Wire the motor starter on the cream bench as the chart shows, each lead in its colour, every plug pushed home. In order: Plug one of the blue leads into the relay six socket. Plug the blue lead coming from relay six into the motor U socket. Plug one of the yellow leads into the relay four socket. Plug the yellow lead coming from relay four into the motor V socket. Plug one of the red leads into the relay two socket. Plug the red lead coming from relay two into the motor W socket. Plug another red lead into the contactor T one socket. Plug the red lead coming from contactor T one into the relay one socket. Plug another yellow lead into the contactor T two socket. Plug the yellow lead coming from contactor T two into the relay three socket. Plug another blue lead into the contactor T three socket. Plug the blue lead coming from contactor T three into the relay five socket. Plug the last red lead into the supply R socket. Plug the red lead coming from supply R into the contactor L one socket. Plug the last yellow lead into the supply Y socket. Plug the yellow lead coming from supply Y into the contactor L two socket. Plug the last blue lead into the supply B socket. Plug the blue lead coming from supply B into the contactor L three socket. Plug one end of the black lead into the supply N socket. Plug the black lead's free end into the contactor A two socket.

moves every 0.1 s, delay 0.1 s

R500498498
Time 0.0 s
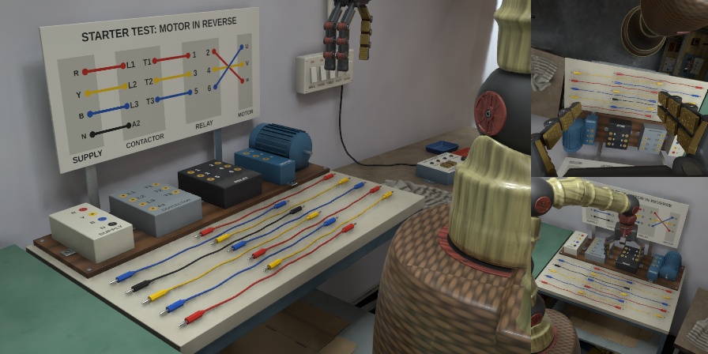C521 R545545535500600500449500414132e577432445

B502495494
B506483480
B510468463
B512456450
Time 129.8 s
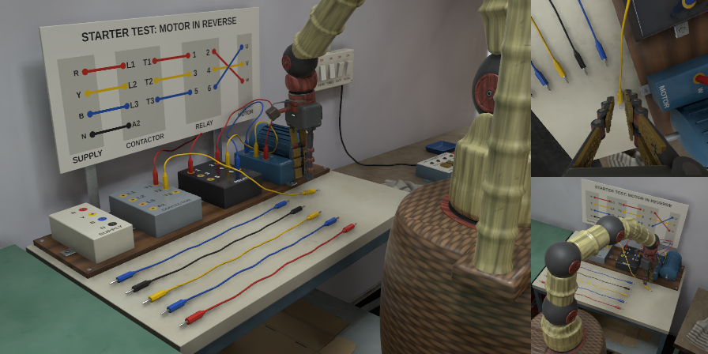C521 R528619585506600503453500588020e563486508

R500498499
R501501499500501500500
R501507499
R502512500500502500500
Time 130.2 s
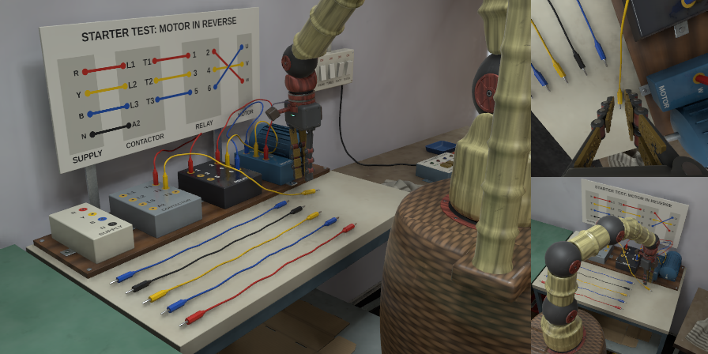C521 R528620585506600503454500589020e563487509

R502513500500502500500
R502512501500502501500
R501512500
R501511499
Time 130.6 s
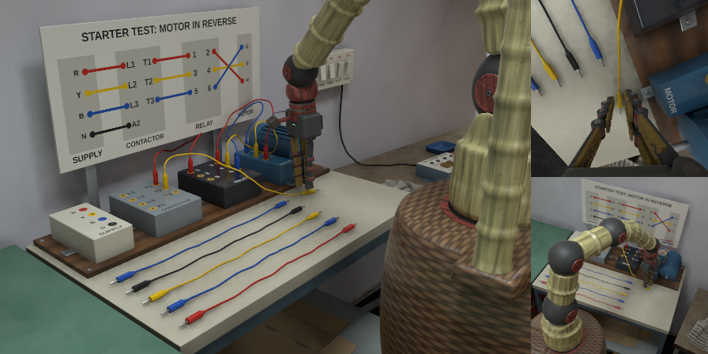C521 R528626586506600503456500590020e562490511

R500509498
R500507498
R500505498
R500501499
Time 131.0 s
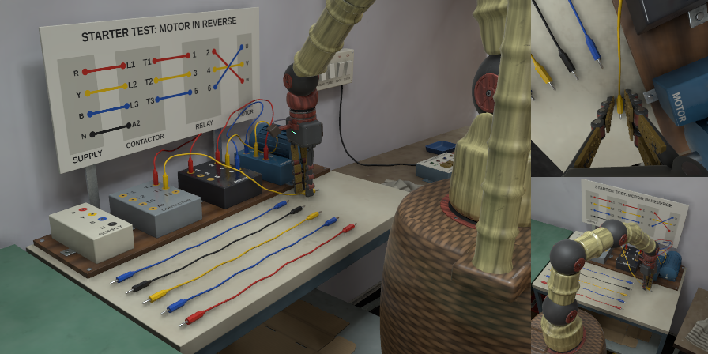C521 R528630586506600503456500590020e561493512

Re500513498
R500500499500500499480
Re499509498
hold
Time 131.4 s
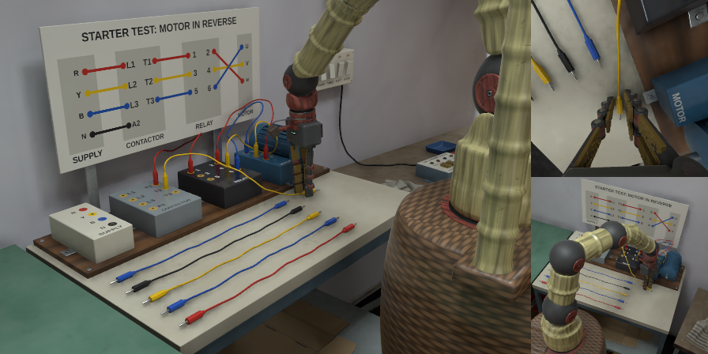C521 R528630586506600503456500590019e562494512

hold
hold
hold
hold
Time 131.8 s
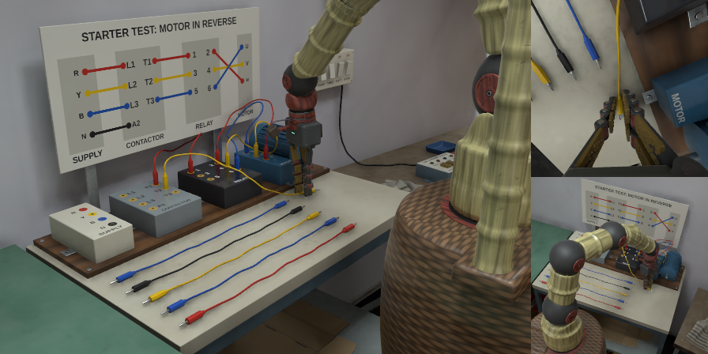C521 R528630586506600503456500590011e562495512

hold
hold
hold
R501487498
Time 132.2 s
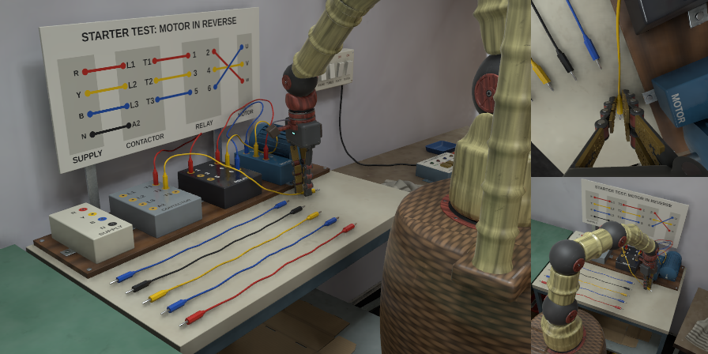C521 R528631586506600503456500590011e562495512

R501472498499500501500
R498457499493503506500e509486500
R495454497485506511500
R487459495481510516500
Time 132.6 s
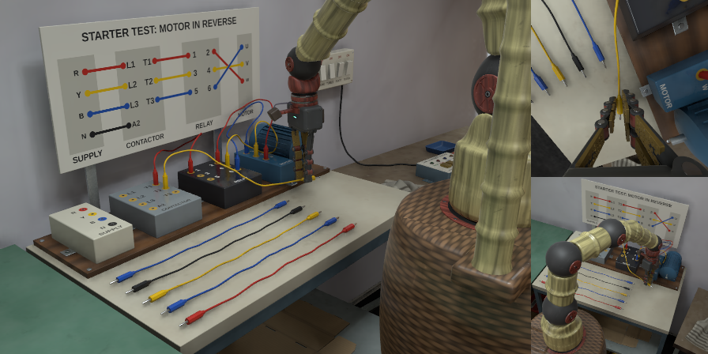C521 R528619585501600497459503591011e564490510

R480468492481513519500
R477477490483517521500
R478483488486520523500
R478486486488520525500
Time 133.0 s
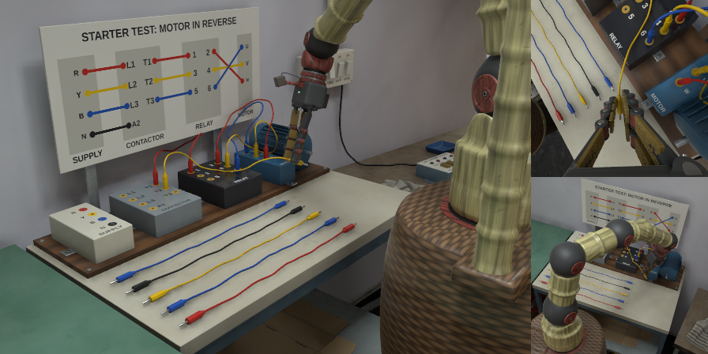C521 R519607582471593475475517595011e569487515

R478487485491519527500
R477489484494518528500
R476491484497518529500
R475493483500518529500
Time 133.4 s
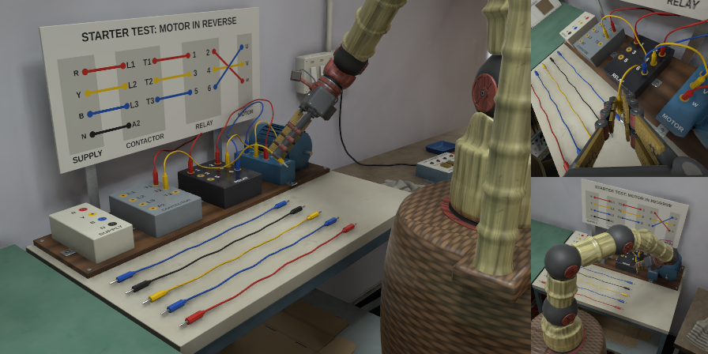C521 R510603576433571479493522597011e577487512

R474494482502518529500
R471494482505518528500
R468494483508518526500
R462494486510518523500
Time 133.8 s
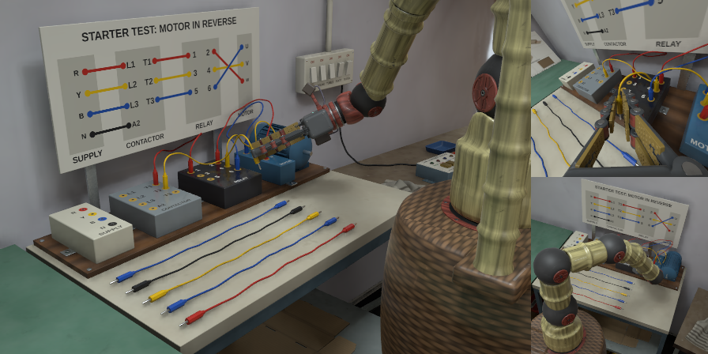C521 R498600570408539502510518598011e580493503

R457494490511517520500
R455497501512519515500
R457498511511521510500
R463500515509520505500
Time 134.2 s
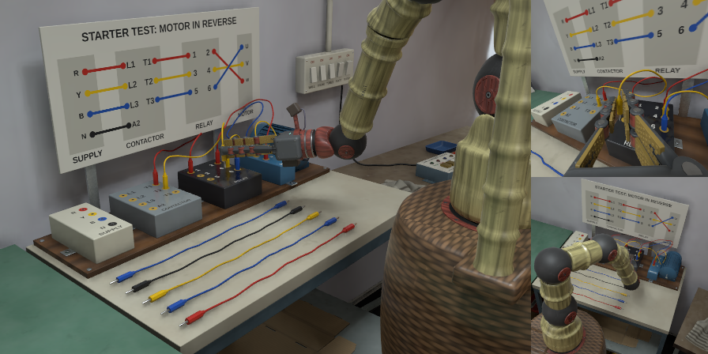C521 R480599569406512531532507595010e571499499

R470501516507518502500
R479506513504512500500
R486509510501505500500
R494511506
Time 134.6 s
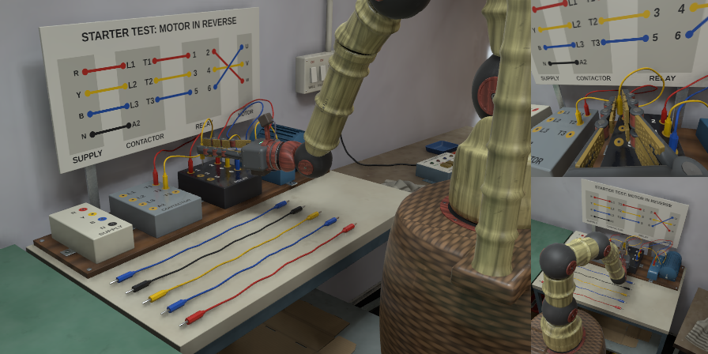C521 R468601575414507550551501586010e560505497

R499511502
R501506500
R501500499
hold
